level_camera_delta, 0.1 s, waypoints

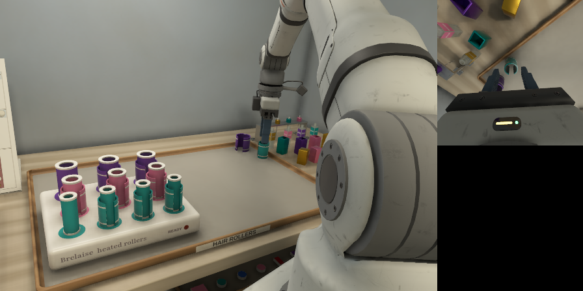R 155 303 917, 0 100 1, -4 1 -100, 48. Camera 376, 2 35 94, 100 -7 0

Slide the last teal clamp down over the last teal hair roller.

R502532498500499500477
